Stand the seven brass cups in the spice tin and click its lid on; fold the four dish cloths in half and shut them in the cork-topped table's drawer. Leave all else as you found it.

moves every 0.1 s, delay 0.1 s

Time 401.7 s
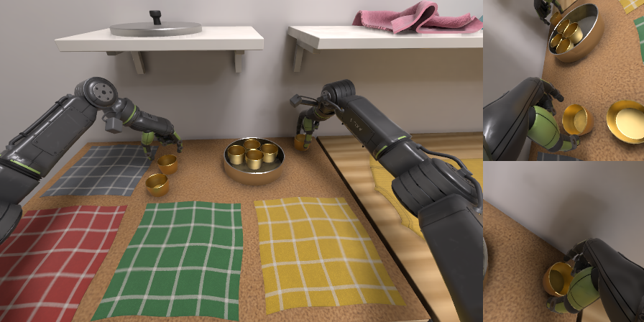C538 R553598406495600499492500600049t515504624i515590625m506544574r490540566l478539559e582566312 L442592373496600508412500452044t515494624i515413625m506456574r490460566l479461559e399567294 E497538

hold
hold
R501499499t500505500i500494500
R503499499
Rt500505500
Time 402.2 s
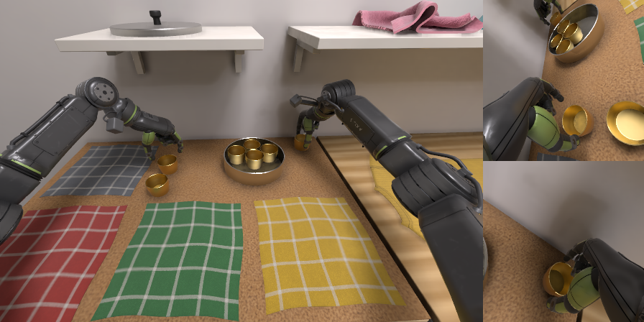C538 R554598406495600499492500600045t515506624i515587625m506544574r490540566l478539559e583566312 L442592373496600508412500452044t515494624i515413625m506456574r490460566l479461559e399567294 E497538

Rt500505500i500495500
Rt500504500i500495500
Rt500504500i500495500
Rt500504500i500495500
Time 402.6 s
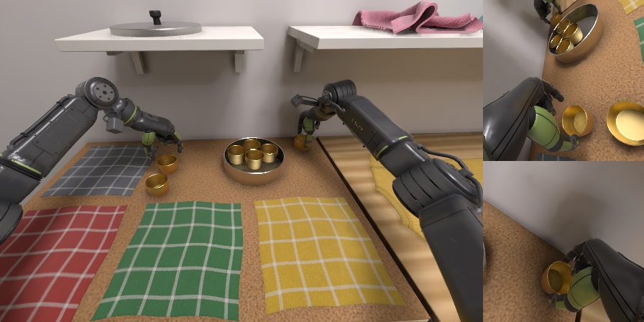C538 R554598406495600499492500600037t515511624i515581625m506544574r490540566l478539559e583566312 L442592373496600508412500452044t515494624i515413625m506456574r490460566l479461559e399567294 E497538

Rt500502500i500497500
Rt501507500i501492500m500500498r500500499l500501499
Rt501513499i501487499m500500497r500500497l501500497
Rt501514498i501486498m500500497l501501497
Rt501516498i501485498m500500497r500500497
Rm500500497r500500497l501501498
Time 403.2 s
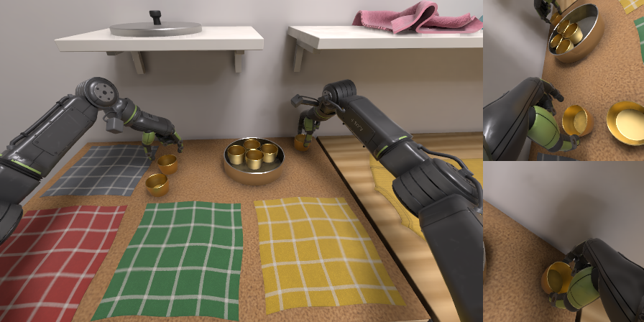C538 R554598406495600499492500600034t515512624i515579625m506544571r490540563l479539556e583566312 L442592373496600508412500452044t515494624i515413625m506456574r490460566l479461559e399567294 E497538

Rm500500497l500500498
Rm500500497r500500497l500500498
hold
Rm500500497r500501497l500501498
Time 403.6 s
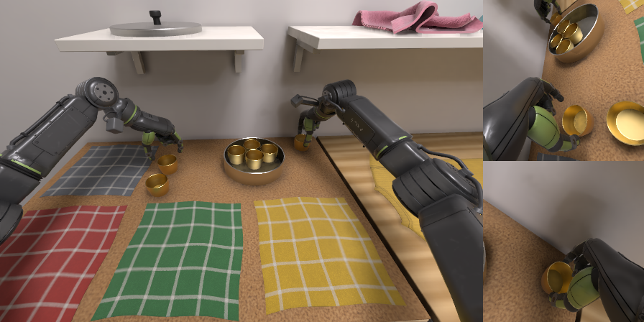C538 R554598406495600499492500600034t515512624i515579626m506544567r490540560l479540554e583566312 L442592373496600508412500452044t515494624i515413625m506456574r490460566l479461559e399567294 E497538

hold
Rm500500497l500501498
Rm500501498r499501498
hold
R501499499
hold
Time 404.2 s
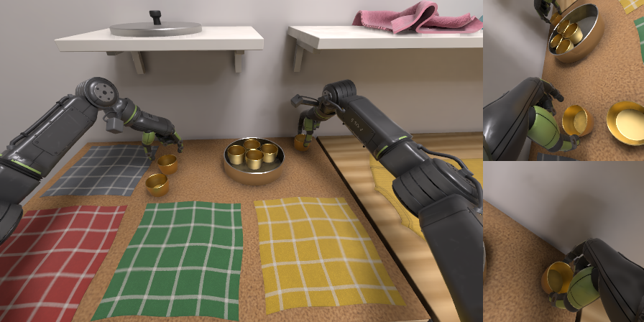C538 R554598406495600499492500600035t515512624i515579625m506545563r490542556l478541551e583566312 L442592373496600508412500452044t515494624i515413625m506456574r490460566l479461559e399567294 E497538

Rm500500499r500502499l500501499
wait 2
R500494499
R500488498
R498480495
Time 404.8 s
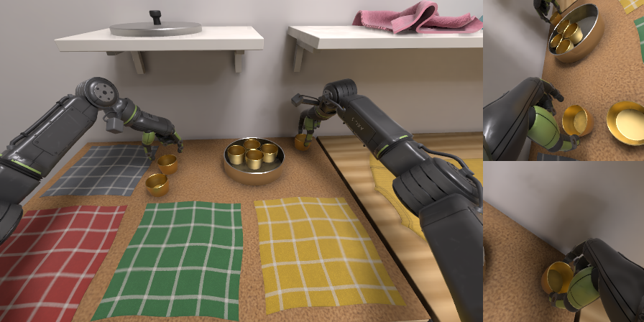C538 R554596406495600499492500600035t515512624i515579626m506545562r490543555l478542550e583565312 L442592373496600507412500452044t515494624i515413625m506456574r490460566l479461559e399567294 E497538

R497477491500499500500
R494479483500497500500
R490484475500496500500
R487488467500495500500
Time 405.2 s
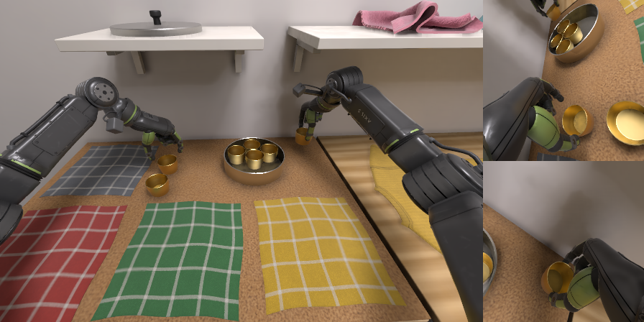C538 R552588400495600499489500599035t515512624i515579626m506545562r490543555l478542550e588563310 L442592373496600508412500452044t515494624i515413625m506456574r490460566l479461559e399567294 E497538

R485488463500493501500
R482488461500492501500
R478489463499492500500
R471491470499490500500
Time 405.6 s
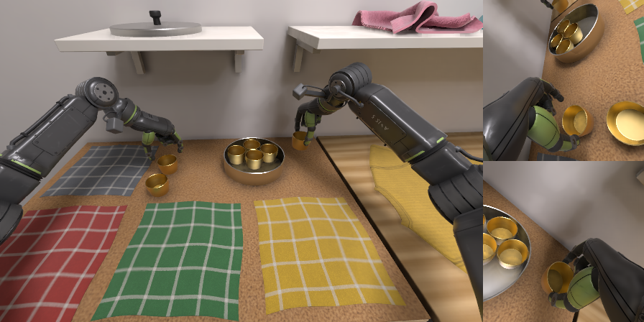C538 R544584384495600499478499598035t515512624i515579626m506545562r490543555l478542550e596565306 L442592373496600508412500452044t515494624i515413625m506456574r490460566l479461559e399567294 E497538

R465493478499488500500
R459496484500486500500e484503509
R457498489500486500500
R456499491499486501500
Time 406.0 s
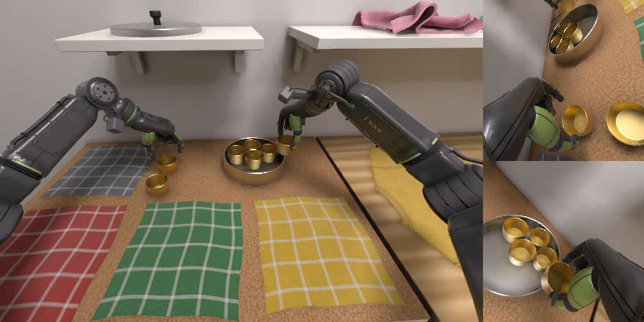C538 R528582377496600498460500592035t515512624i515579626m506545562r490543555l478542550e591566309 L442592373496600507412500452044t515494624i515413625m506456574r490460566l479461559e399567294 E497538

R458498492500486501500
R458499492500486500500
R459499492500487500500
R461499493500488500500
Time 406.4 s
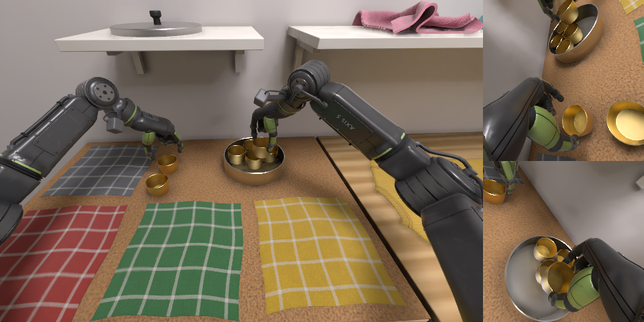C538 R510582373496600497442500582035t515512624i515579626m506545562r490543555l478542550e581565313 L443592373496600508412500452044t515494624i515413625m506456574r490460566l479461559e399567294 E497538

R466499494500489500500
R474502495500492501500
R481506495501494501500
R490513497 L501498499
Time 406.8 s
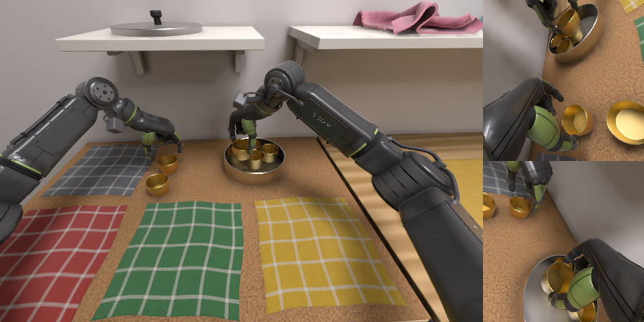C538 R498584371496600496432500573035t515512624i515579626m506545562r490543555l478542550e573565315 L443592373496600508412500452044t515494624i515413625m506456574r490460566l479461559e399567294 E497538

R496516498500498500500
R500515499
R502510499
R502505499
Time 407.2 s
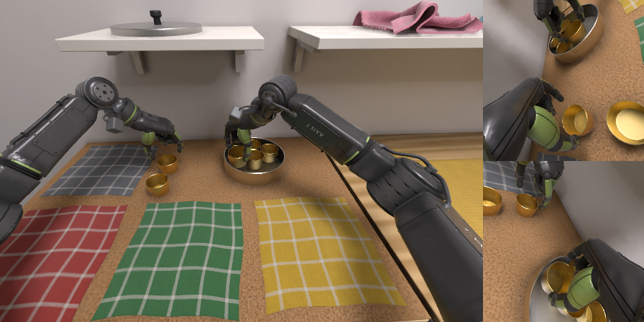C538 R497590371496600496431500572035t515512624i515579626m506545562r490543555l478542550e573568315 L442592373496600508412500452044t515494624i515413625m506456574r490460566l479461559e399567294 E497538

hold
hold
hold
R500501499
R500504498
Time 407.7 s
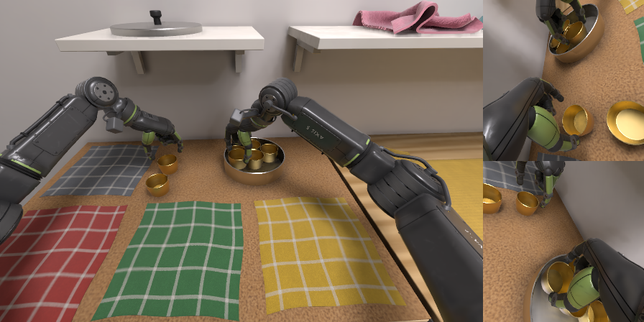C538 R497591371496600496431500572035t515512624i515579626m506545562r490543555l478542550e573569315 L443592373496600508412500452044t515494624i515413625m506456574r490460566l479461559e399567294 E497538

R500507497e499508499
R500507498
R500507498
R501507499
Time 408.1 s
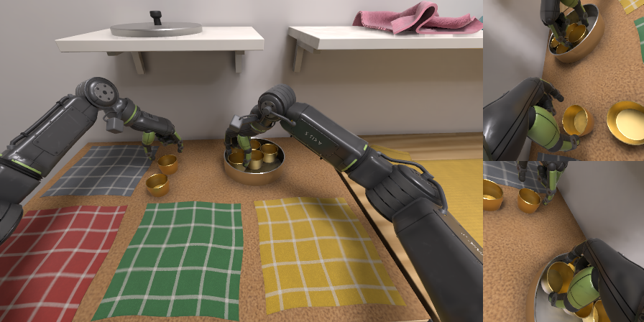C538 R496595371496600496431500572035t515512624i515579626m506545562r490543555l478542550e574572314 L443592373496600508412500452044t515494624i515413625m506456574r490460566l479461559e399567294 E497538

R501507499
R501506499
hold
hold
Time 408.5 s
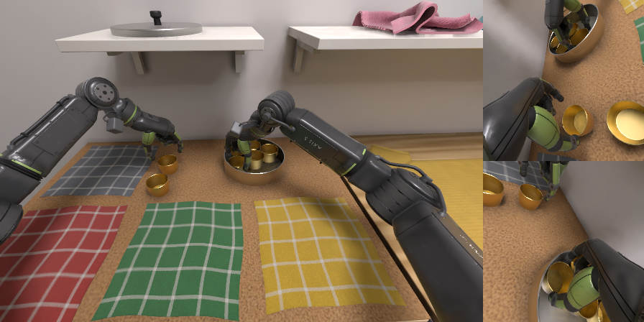C538 R497597371496600496431500572035t515512624i515579625m506545562r490543555l478542550e574573314 L443592373496600508412500452044t515494624i515413625m506456574r490460566l479461559e399567294 E497538

hold
Rt500508499i501492499
Rt500501500i500499500
Rt500498500i500502500
Rt500496500i500504500
Ri500504500
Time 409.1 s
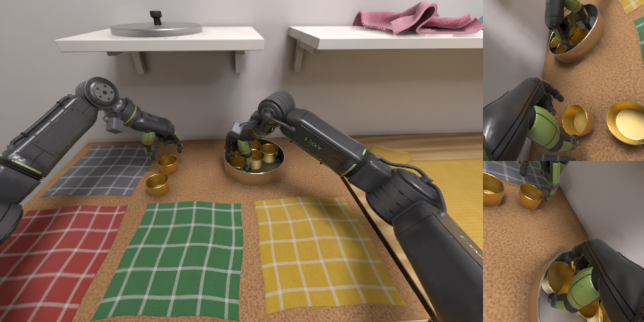C538 R497597371496600496431500572040t515509624i515583626m506545562r490543555l478542550e574573314 L442592373496600508412500452044t515494624i515413625m506456574r490460566l479461559e399567294 E497538

hold
Ri500502500m500499505r500498504l500498503
Rt500501500m500499506l501497504
Rt500501500m500501507r500498507l500499504
Rm500500506r500500504l500499503
